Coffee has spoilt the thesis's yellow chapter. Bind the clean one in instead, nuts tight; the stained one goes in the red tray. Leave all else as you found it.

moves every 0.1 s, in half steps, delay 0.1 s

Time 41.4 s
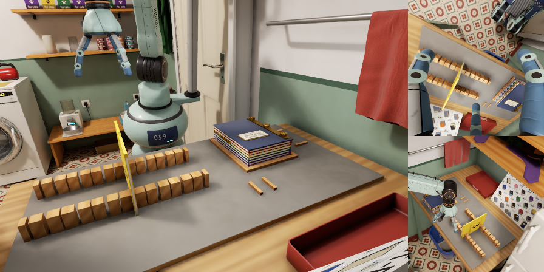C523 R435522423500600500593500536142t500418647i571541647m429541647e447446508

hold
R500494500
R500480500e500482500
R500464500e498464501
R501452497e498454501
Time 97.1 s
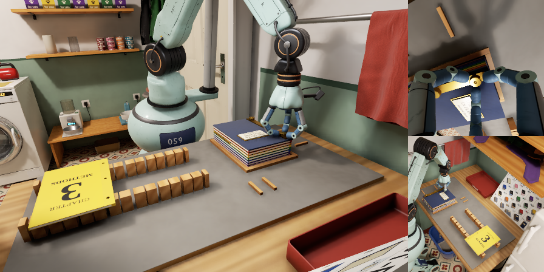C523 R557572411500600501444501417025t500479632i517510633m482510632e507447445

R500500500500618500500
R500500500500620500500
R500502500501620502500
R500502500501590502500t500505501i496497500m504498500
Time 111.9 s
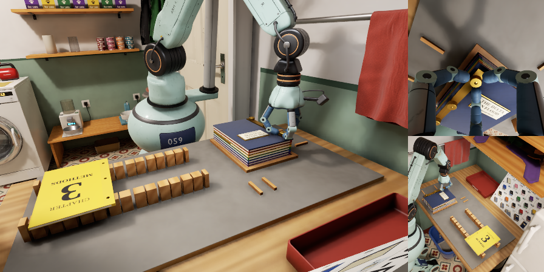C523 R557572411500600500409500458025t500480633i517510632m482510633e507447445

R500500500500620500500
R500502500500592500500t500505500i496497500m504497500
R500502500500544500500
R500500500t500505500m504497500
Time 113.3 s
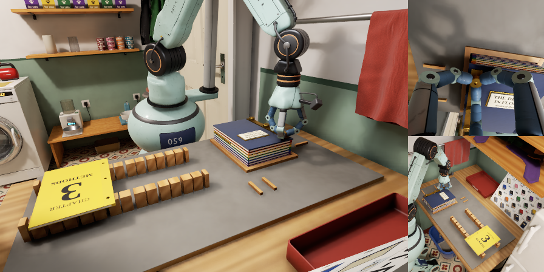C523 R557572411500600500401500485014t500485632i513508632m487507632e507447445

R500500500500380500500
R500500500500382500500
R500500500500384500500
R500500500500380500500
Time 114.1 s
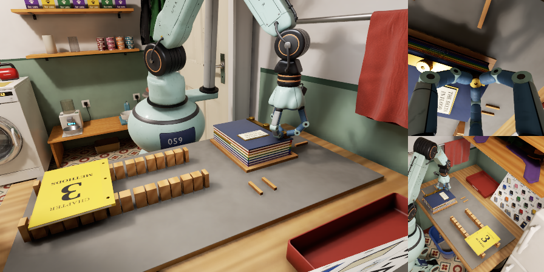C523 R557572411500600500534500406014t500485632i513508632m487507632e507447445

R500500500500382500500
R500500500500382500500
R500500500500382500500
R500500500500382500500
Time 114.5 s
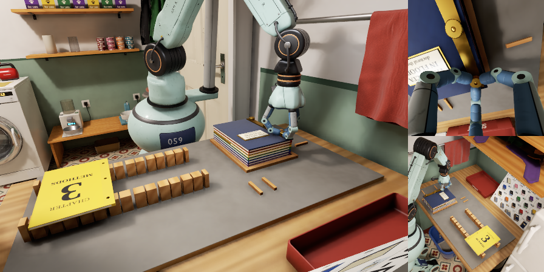C523 R557572411500600500595500469014t500485632i513508632m487507632e507447445

R500500500500380500500
R500500500500382500500
R500500500500382500500
R500500500500382500500
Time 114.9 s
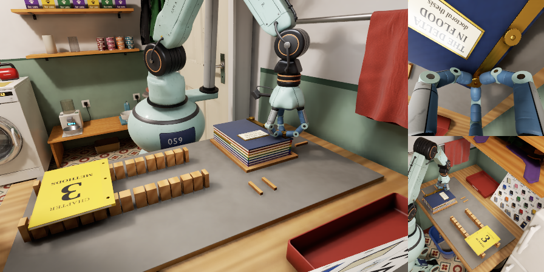C523 R557572411500600500584500554014t500485632i513508632m487507632e507447445

R500500500500382500500
R500500500500382500500
R500500500499382498500
R500500500499382498500
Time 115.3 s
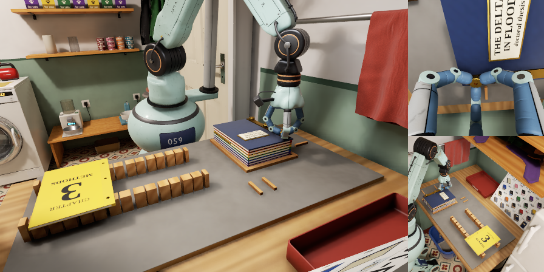C523 R557572411500600500510500600014t500485632i513508632m487507632e507447445

R500500500498382501500
R500500500498408501500
R500500500500456500500i491493493
hold
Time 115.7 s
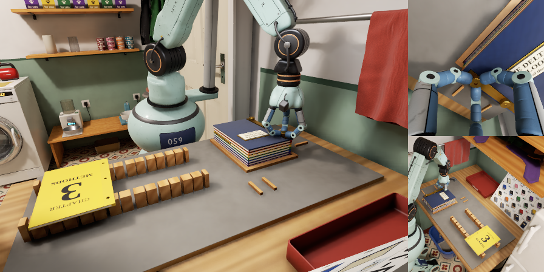C523 R557572411500600500434500575014t500485632i513508632m487507632e507447445

hold
R500500500500500500500t500505497i493495495m508496495
R500498500500498500500t500502499i497498498m503498498
R500498500500504500500t500499500i501501500m499500500
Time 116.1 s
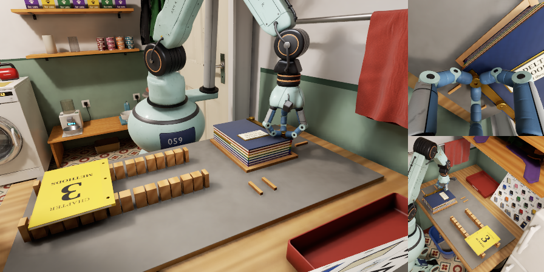C523 R557572411500600500431500572014t500485632i513507632m487507632e507447445

R500498500500542500500t500497500i503502500m497501500
R500498500500586500500t500496500i503502500m497502500
R500500500500606500500
R500500500500610500500t500499500
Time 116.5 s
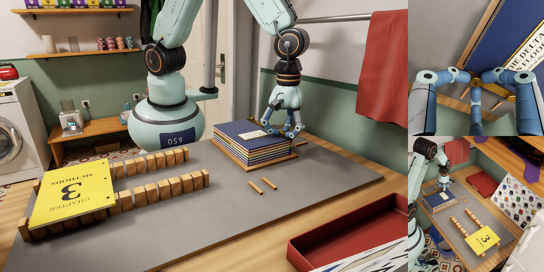C523 R557572411500600500467500594021t500481632i516509632m484509632e507447445

R500500500500612500500t500499500m499501500
R500500500500614500500i501501500
R500500500500612500500
R500500500500612500500
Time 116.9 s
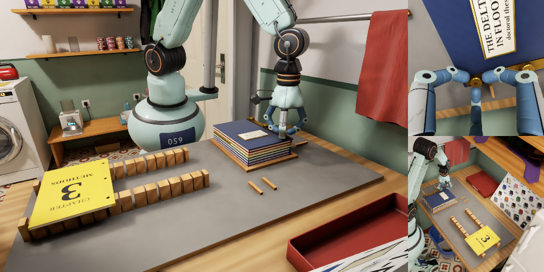C523 R557572411500600499548501588024t500480632i517510632m483510632e507447445

R500500500500612500500m499500500
R500500500502610499500
R500500500502612499500
R500500500500610500500
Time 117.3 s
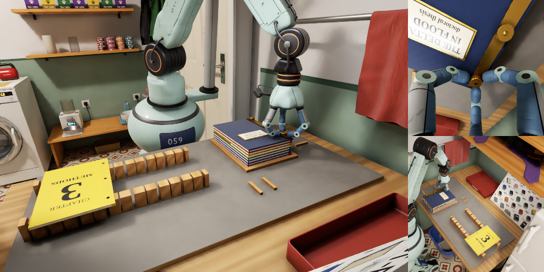C523 R557572411500600500597500523025t500480632i517510632m482510632e507447445

R500500500500612500500
R500500500500612500500
R500502500500610500500
R500502500500604500500t500505500i496498500m504498500
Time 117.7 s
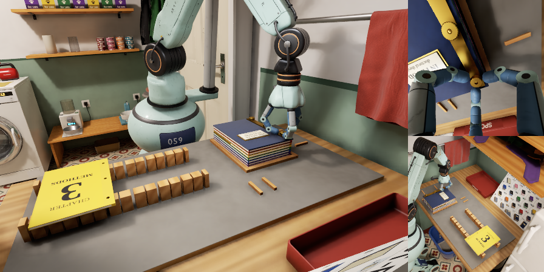C523 R557572411500600500582500442025t500480632i517510632m482510632e507447445

R500500500500564500500
Rm504498500
Rt500504500i496497500m504498500
R500500500502500499500t500499500i500499500m501500500
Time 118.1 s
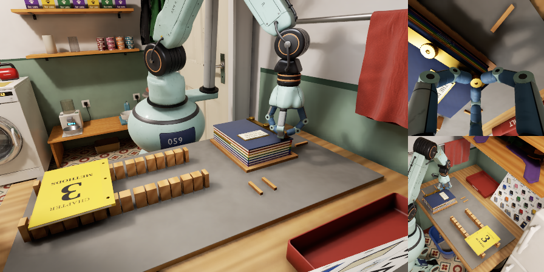C523 R557572411500600500554500416018t500484632i515509632m485508633e507447445

Rt500502498i495497497m505497497
Rt500505495i491495493m509495493
Rt500508494i489494491m511493491
R500500500498492501500t500507495i490494492m510494492
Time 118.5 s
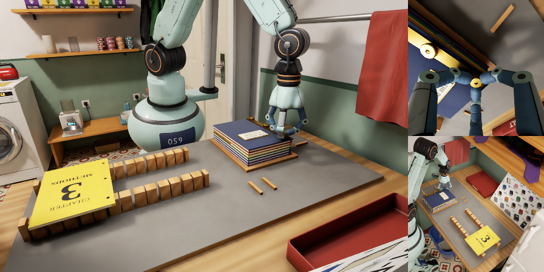C523 R557572411500600501554501416015t500484631i513508632m487508632e507447445

R500500500498454501500t500507496i490494493m510494493
R500498500500412500500
R500498500500392500500i491494494
R500500500500390500500
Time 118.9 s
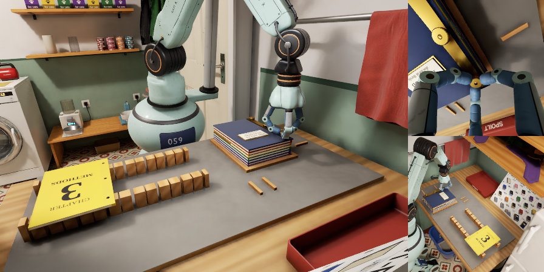C523 R557572411500600500585500447015t500485631i513508631m486507631e507447445

R500500500500388500500
R500498500500390500500
R500498500500390500500
R500500500500388500500
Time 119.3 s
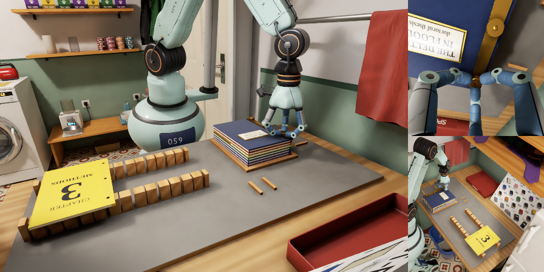C523 R557572411500600500596500527014t500485631i513508631m486507631e507447445

R500500500500390500500
R500500500500390500500
R500500500500390500500
R500500500500390500500
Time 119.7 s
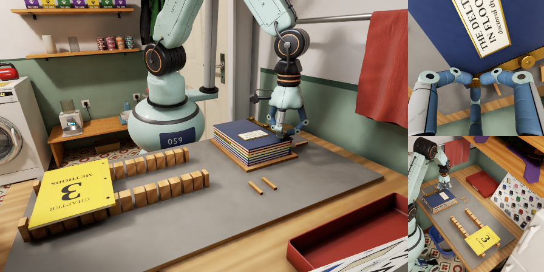C523 R557572411500600500545500589014t500485631i513508631m486507631e507447445

R500500500500388500500
R500500500499390498500
R500500500499390498500
R500500500498398501500
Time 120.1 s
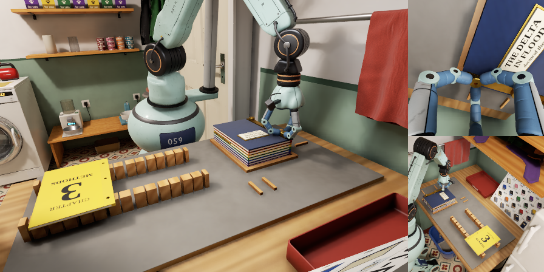C523 R557572411501600500464500593014t500485631i513508631m486507631e507447445

R500500500498434501500i491493493m510496493
R500500500500476500500
hold
hold
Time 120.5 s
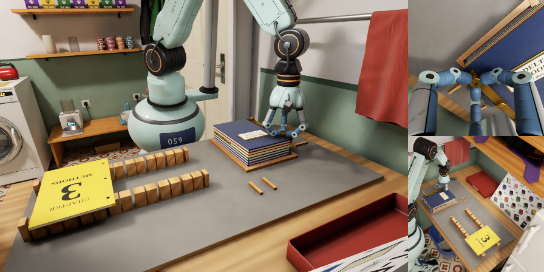C523 R557572411500600500431500572015t500485631i513508631m487507631e507447445

R500498500
R500494500
R500492500
R500490500
R500490500
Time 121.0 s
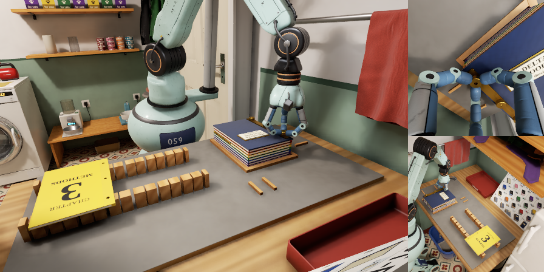C523 R557571411500600500431500572015t500485631i513508631m487507631e506446445

hold
R500498500
hold
hold
R505484496
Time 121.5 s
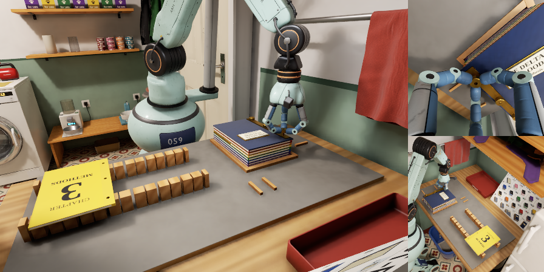C523 R557570411500600500431500572015t500485631i513508631m487507631e506446446

R510470492500508500500
R515476490500540500500
R522488485500576500500i492492493
R527498481500596500500
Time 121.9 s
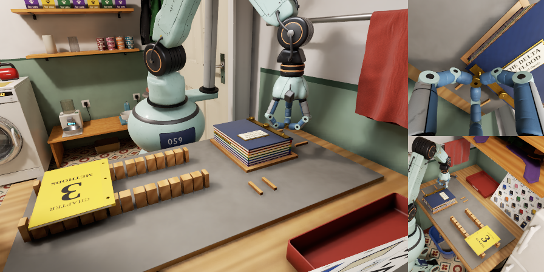C523 R559566409500600500441501581015t500485631i513508631m487507631e505445446

R532500477500604500500
R535500475500604500500
R537500475500604500500
R535500475500604500500
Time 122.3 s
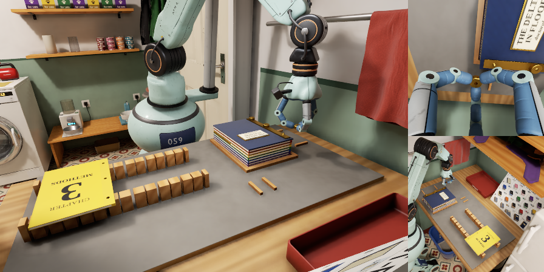C523 R565565405500600499512501599015t500485631i514507631m487507631e509449444

R533500474500602500500
R535500473499602498500
R535500475499604498500
R535500475499606498500i490494493m509495494
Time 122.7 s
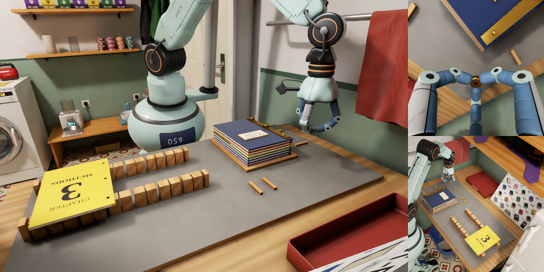C523 R573565399500600500578501562015t500485631i514507631m487507631e514454440

R535502475500606500500
R534504476500606500500
R530510477499602498500
R527528481499586498500
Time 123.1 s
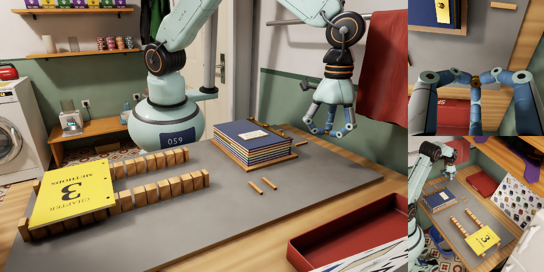C523 R580566393499600500599501488015t500485631i514507631m487507631e519460437

R523548482501564497500
R515568490500536500500
R507580495500512500500
R502570499
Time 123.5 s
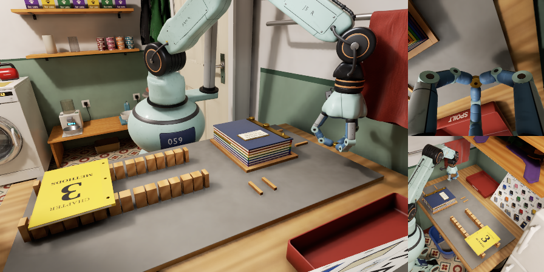C523 R585575390499600500582500443015t500485631i514507631m487507631e524469434

R500550500
R498524501
R498508501
hold
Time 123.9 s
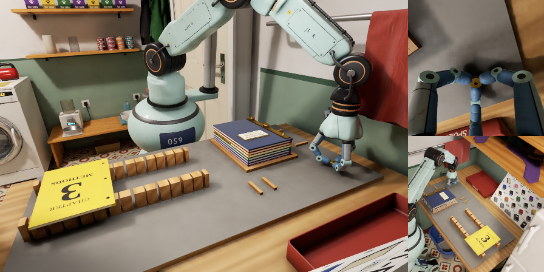C523 R585587390500600500582501443015t500485631i514507631m487507631e527475431

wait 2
R502502499
R502506499
R500508500
R500508500
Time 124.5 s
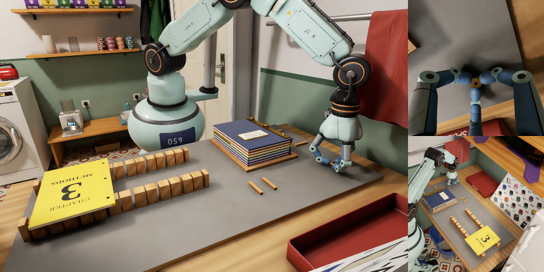C523 R585587390500600500582500443015t500485631i514507631m487507631e527475431

R500508500
R501506502
R499504503
R500500500
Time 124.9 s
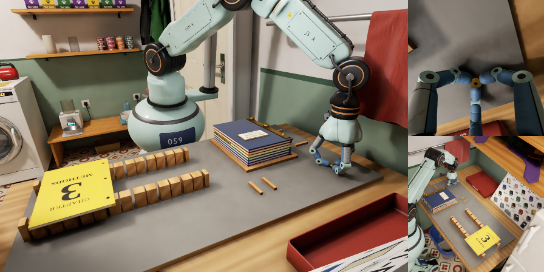C523 R585588390500600500582500443015t500485631i513507631m487507631e528476431

hold
hold
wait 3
Rt500503498i495497497m505497497
R499500503t500500501i499500500m501500500
